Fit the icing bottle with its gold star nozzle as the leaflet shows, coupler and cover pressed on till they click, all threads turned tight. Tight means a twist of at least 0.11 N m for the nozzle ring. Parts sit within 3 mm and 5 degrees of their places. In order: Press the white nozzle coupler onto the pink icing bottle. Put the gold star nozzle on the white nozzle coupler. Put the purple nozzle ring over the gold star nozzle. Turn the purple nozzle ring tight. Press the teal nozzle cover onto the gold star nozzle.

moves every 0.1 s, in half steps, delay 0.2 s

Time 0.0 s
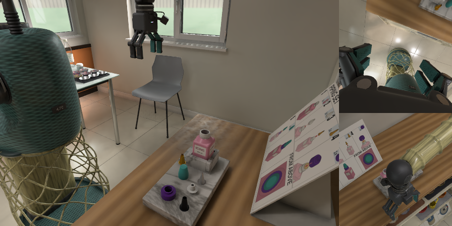C527 R473546456499600500449499414112e413491351

hold
R508506486
R519514464500502500500
R534522437500506500500
R544528415500506500500
R548534406500506500500
R550534405500506500500
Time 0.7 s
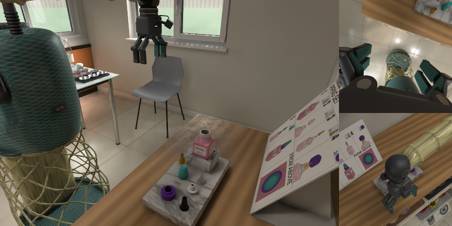C527 R478550446499600500446499416112e412494347

R550534405499508498500
R551534407499508498500
R550534405499506498500
R550534405499506498500
R550534405499506498500
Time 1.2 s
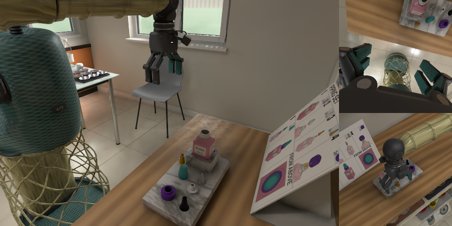C527 R491558423499600500442500419112e409504334

R550534405497508499500
R551532407497508499500
R551534407499506498500
R550534405499506498500
R549534404499508498500
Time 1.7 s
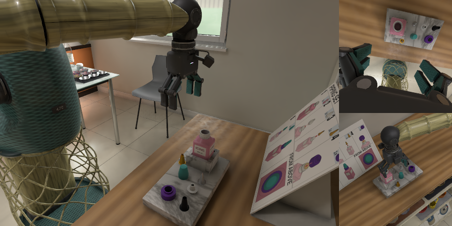C527 R506568395500600500437500423112e408513325

R549532408499508498500
R550532410497506499500
R544528420497504499500
R533520440499504498500
R520510466
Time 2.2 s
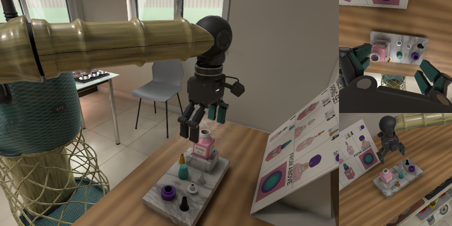C527 R518577372500600500432500426112e408522321

hold
R503500501
hold
R500498500500500500484
R494508497500498500500
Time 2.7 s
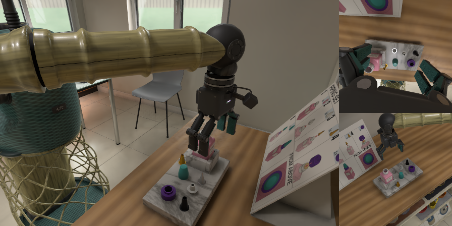C527 R523580363500600500431500428112e409524321

R485524494500492500460
R475544489500486500500
R465560483500482500460
R461568480498480501472
R462568482500480500470
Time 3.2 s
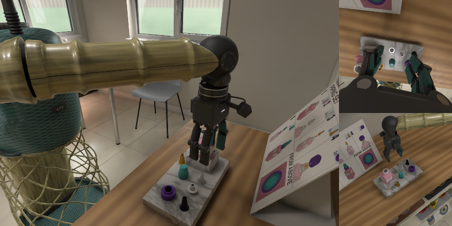C527 R519587361500600500436500423064e407527318

R467556486500482500500
R475542489500486500500
R484526493500492500500
hold
hold
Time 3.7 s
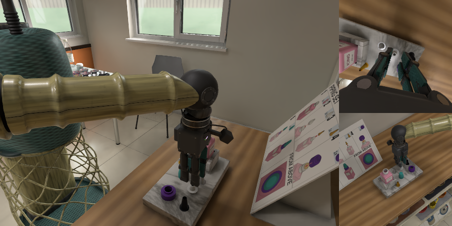C527 R511602357501600500450500414025e400534309

hold
hold
R505508504
R507518508
R507530508
R502540503
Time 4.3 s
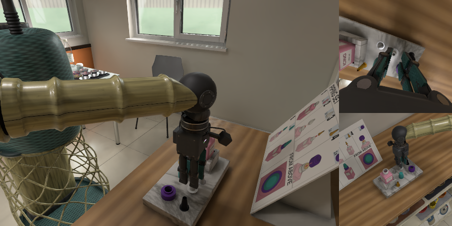C527 R511603357501600500450500413025e400535309

R498538501
R500528500
R501512502
hold
R500504500500498500490
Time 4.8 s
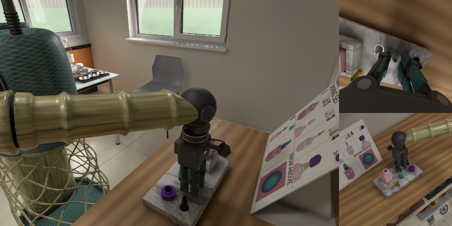C527 R511612358500600500450500414025e401539309

R500504500500498500490
R500504500500500500490
hold
hold
R500504500500500500490
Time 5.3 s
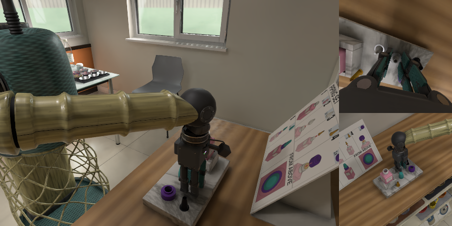C527 R511612358501600500450500413025e401539309

R500504500501500502493
hold
R501504502500500500500
hold
R500504500500500500497
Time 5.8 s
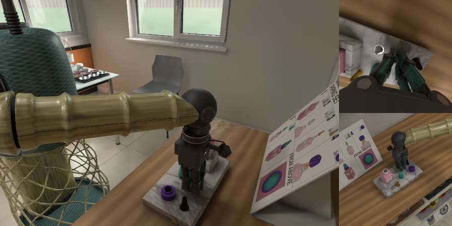C527 R511612358500600500450500413011e402539309

hold
hold
R500478500
R500450500
R499422503500504500500
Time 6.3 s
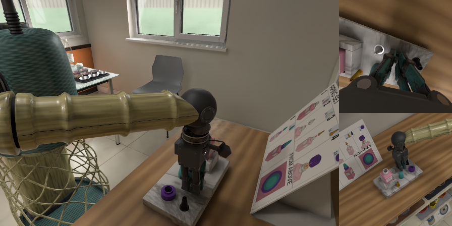C527 R511612358500600500450500413011e402539309

R499412503500508500500
R503412505500512500500
R508422514500514500500
R526440538500516500500
R542460562500518500500
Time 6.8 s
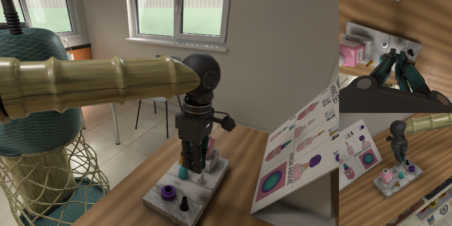C527 R512591358500600500444500417011e400530311

R551472579498518501500
R550474580498516501500
R542478566500514500500
R531484547502512499500
R516494523
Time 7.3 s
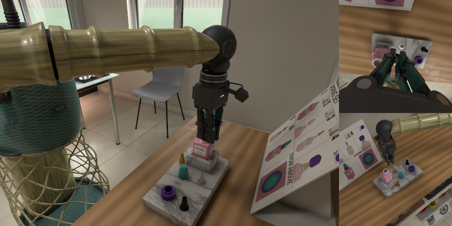C527 R523581376500600499432499426011e412523324

hold
hold
hold
R494500517
R486500533
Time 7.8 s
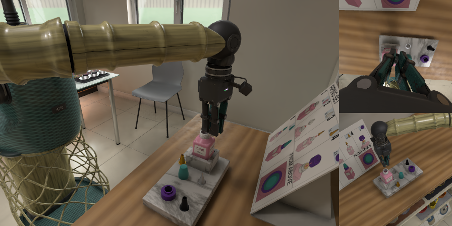C527 R526579380500600500429500429011e416522329

R482498538
R484500532
R491506521
R498512508
R499514503
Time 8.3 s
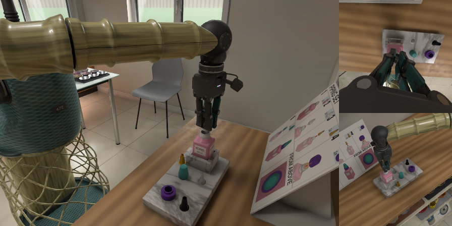C527 R522580388500600500429500429011e416521330

R500514500
R500514500
R500514500
R498510501
hold
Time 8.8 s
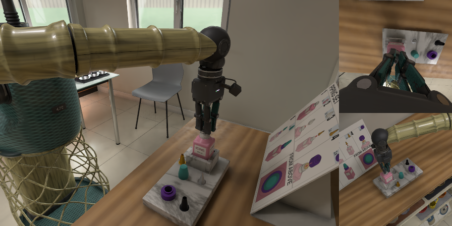C527 R522584388500600500429500429011e417522329

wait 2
R500510500
R500518500
R500524500
R500530500
hold
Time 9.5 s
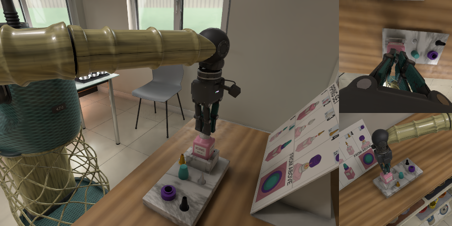C527 R522584388501600500429500429010e417522329

R500528500
R500518500
R500508500
R500500500
R500494500
R500492500
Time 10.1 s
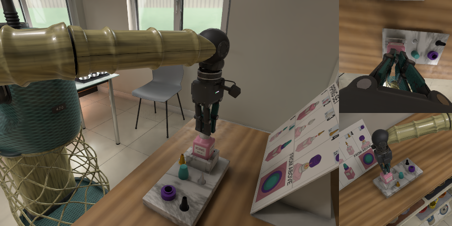C527 R522584388500600500429500429010e417522329

hold
hold
hold
R498500501
R498504501500500500513
hold
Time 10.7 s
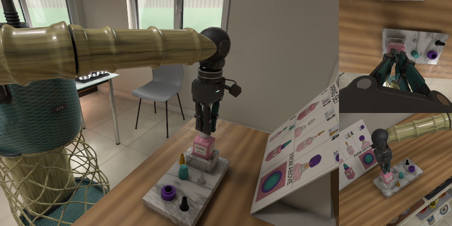C527 R522584388500600500429500429010e417522329

hold
hold
R500498500500500500506
R498478501
R494458501
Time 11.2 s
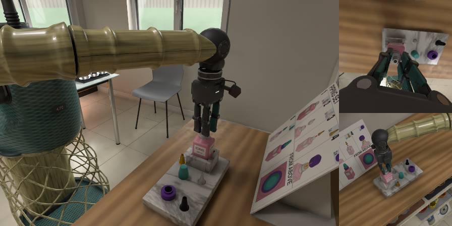C527 R522584388500600500429500429024e417522329

R475456505499492498500
R455468505499484498500
R436488504500476500500
R428512506499470503500
R437546506499478503500
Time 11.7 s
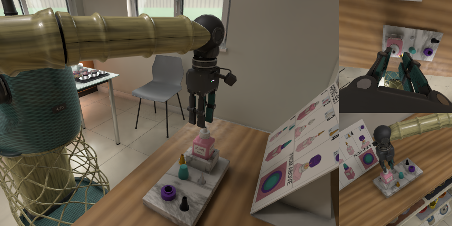C527 R517576389501600500434500425030e412518327

R455574505
R472592504501498502500
R486592503
R494576501e507540487
R498554501e507532492
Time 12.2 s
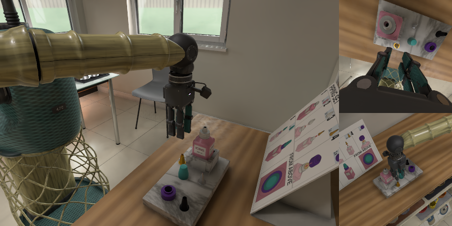C527 R503590390500600500446500416030e406523318

R498528501
hold
hold
hold
R500510500
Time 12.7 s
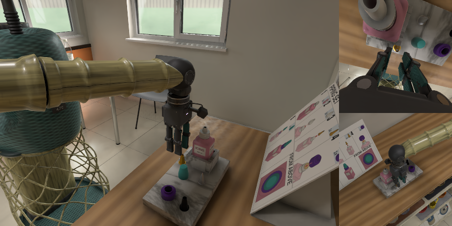C527 R502602390500600500446500416030e407529316

R498524501
R498538501
R500544500
R500540500
R500528500
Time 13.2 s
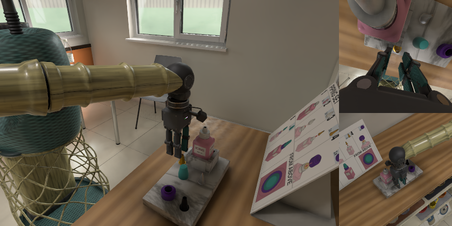C527 R501606390500600500446500416030e408531316

R498514501
hold
hold
R501498502500500500484
hold
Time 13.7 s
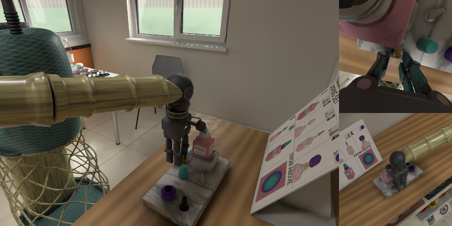C527 R501613390500600500446500416030e408534316

hold
R500500500
hold
R500500500500500500495
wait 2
R497478502
R493454504
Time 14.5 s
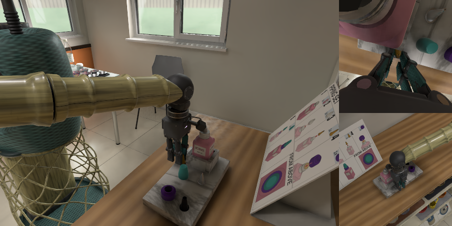C527 R501613390500600500446500416018e408534316

R495430503
R499416503
R500408500
R503402501
R512406500
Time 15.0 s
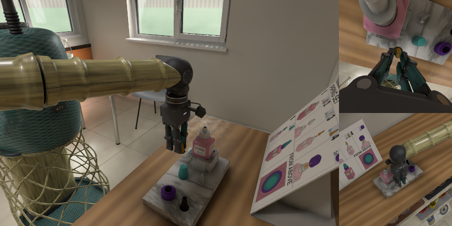C527 R501602390500600500446500416018e406528316

R529416502
R556444501
R574472502
R569496500
R553506500
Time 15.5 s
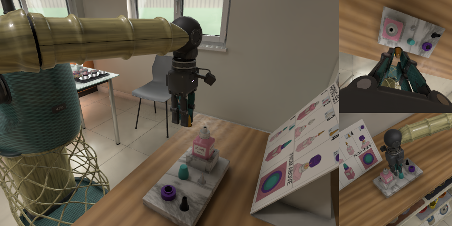C527 R507577391500600500446500416018e407518322

R528506500
hold
hold
hold
R500510500
